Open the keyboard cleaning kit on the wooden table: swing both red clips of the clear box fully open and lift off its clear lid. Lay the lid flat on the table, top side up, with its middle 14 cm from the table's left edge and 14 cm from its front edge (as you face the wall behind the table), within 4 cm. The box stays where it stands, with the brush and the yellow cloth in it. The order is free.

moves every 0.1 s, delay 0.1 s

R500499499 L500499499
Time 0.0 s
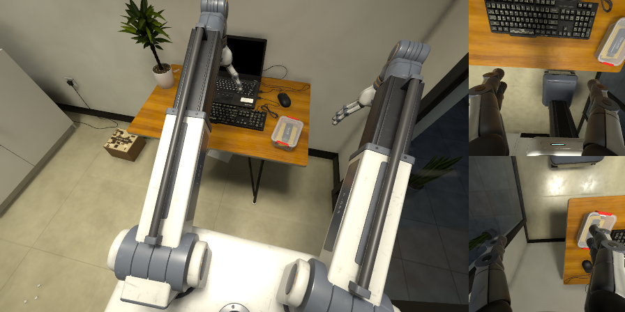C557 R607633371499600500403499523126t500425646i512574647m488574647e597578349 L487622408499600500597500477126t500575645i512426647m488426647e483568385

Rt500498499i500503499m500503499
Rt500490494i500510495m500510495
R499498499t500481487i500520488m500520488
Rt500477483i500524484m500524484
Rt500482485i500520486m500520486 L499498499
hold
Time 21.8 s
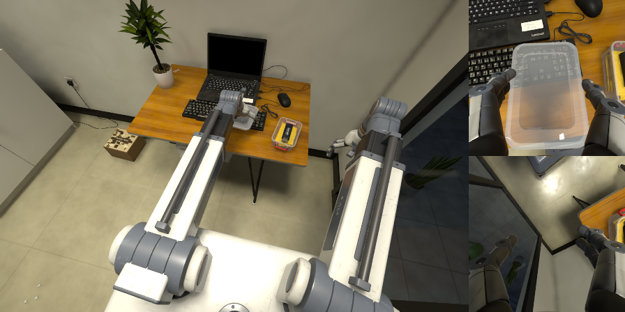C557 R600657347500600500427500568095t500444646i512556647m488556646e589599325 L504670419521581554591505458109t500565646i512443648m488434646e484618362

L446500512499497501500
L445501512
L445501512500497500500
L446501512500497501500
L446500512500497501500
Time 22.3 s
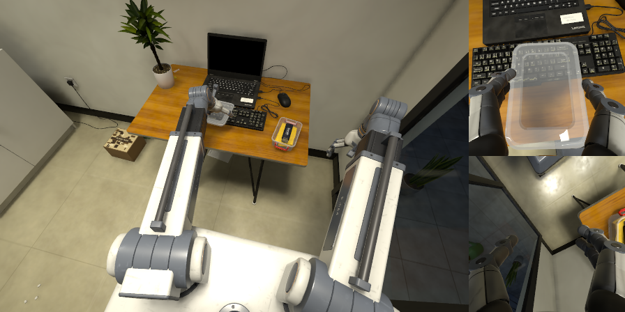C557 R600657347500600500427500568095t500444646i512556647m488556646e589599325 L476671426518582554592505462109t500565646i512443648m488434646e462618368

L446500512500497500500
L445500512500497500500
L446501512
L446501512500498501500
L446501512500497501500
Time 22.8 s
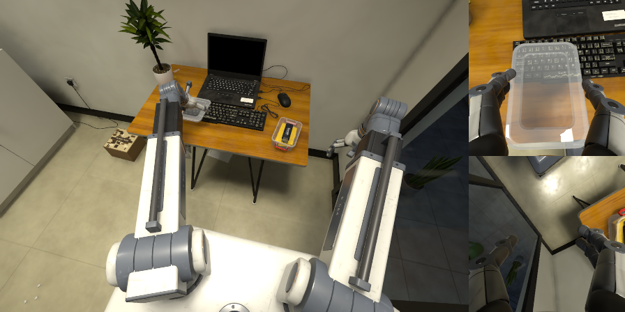C557 R600657347500600500427500568095t500444646i512556647m488556646e589599325 L448672433516582555594505466109t500565646i512443648m488434646e440619375

L447502512500497501500
L449506512
L451510511500498500500
L455515510
L459520509
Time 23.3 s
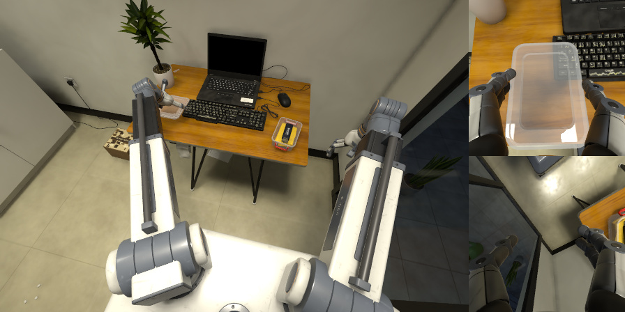C557 R600657347500600500427500568095t500444646i512556647m488556646e589599325 L421676439513583555595505470109t500565646i512443648m488434646e419623383

L463525508
L468526506500499501500
L478524504
L488520502
L495516500
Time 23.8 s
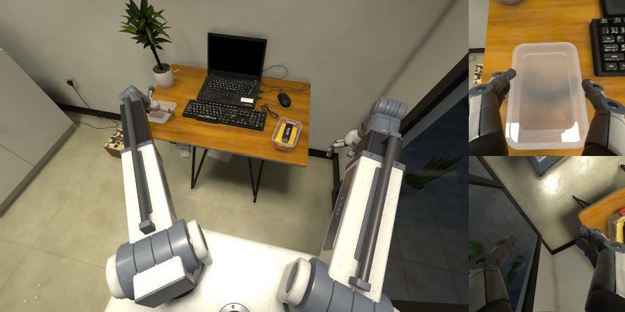C557 R600657347500600500427500568095t500444646i512556647m488556646e589599325 L406688443513583555595505470109t500565646i512443648m488434646e408633387

L499512499500500500500
L501506499
hold
L500500499
hold
Lt500493501i500500499m500510502
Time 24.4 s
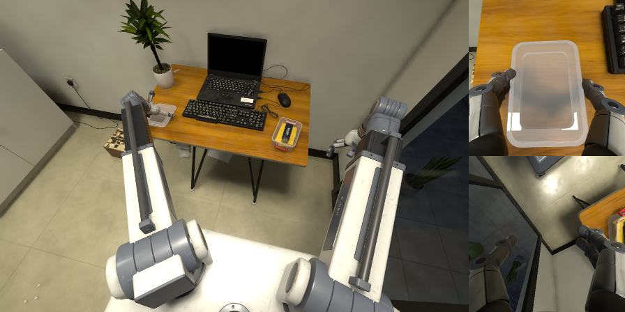C557 R600657347500600500427500568095t500444646i512556647m488556646e589599325 L404694443513583555595505470109t500565645i512443648m488434646e406638387

Lt500498501i500499500m500503501
L501499500t500501500m500499500
L501498499t500502500i500498501m500498500
L501495499t500503500i500497501m500497500
L500486498t500504500i500496500m500496500
L499475495t500509500i500488499m500494500
L497467488t500507500i500488499
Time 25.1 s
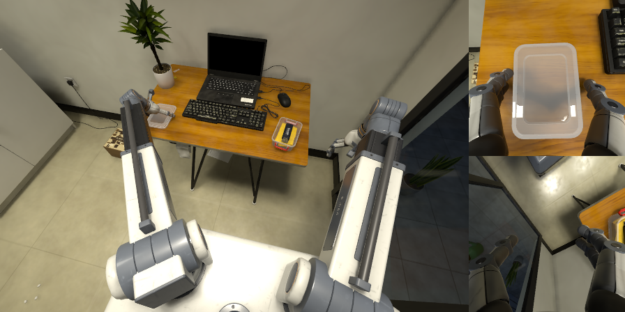C557 R600657347500600500427500568095t500444646i512556647m488556646e589599325 L405691443513583555595505470119t500570645i512439649m488429646e407636387

L496463481t500504500i500491499m500498501
L495462474i500496499
L494463469
L492464468m500501500
L493466469
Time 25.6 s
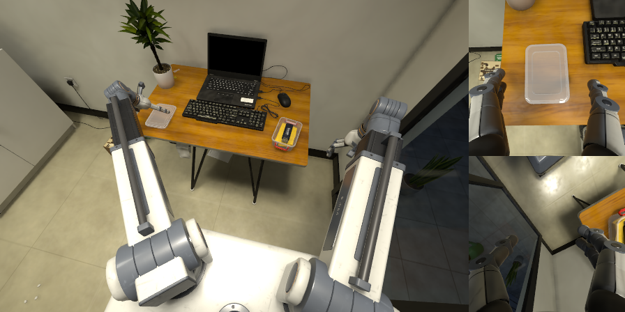C557 R600657347500600500427500568095t500444646i512556647m488556646e589599325 L401670430512583555595505470126t500576645i512427647m488426647e405618374

L494472474
L496479481
L498488490
hold
hold
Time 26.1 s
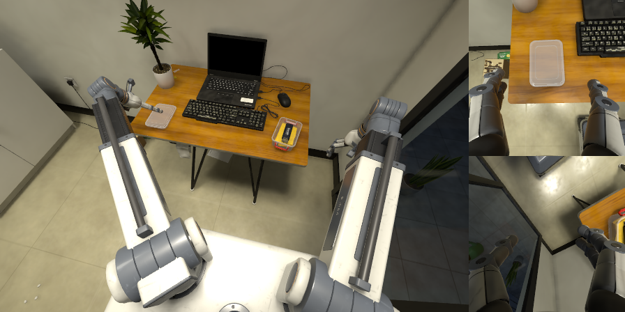C557 R600657348500600500427500568095t500444646i512556647m488556646e589599325 L399662422512583555595505470126t500576645i512426647m488426647e404610366

hold
hold
hold
L501498499
hold
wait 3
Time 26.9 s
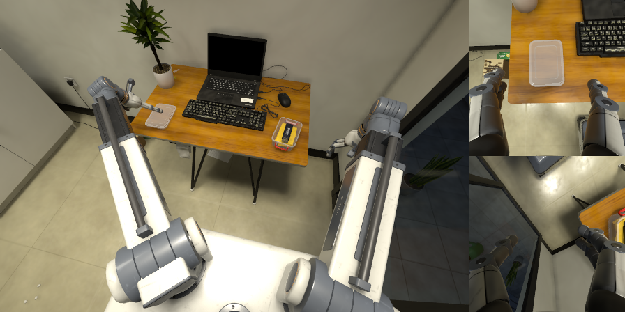C557 R600657347500600500427500568095t500444646i512556647m488556646e589599325 L400662422513583555595505470126t500576645i512426647m488426647e404610366

hold
hold
hold
hold
hold
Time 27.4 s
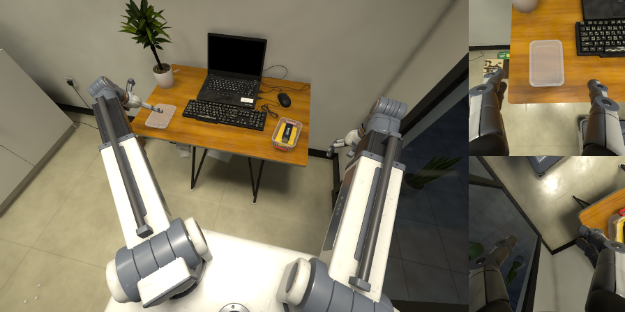C557 R600657347500600500427500568095t500444646i512556647m488556646e589599325 L400662422513583555595505470126t500576645i512426647m488426647e404610366

done
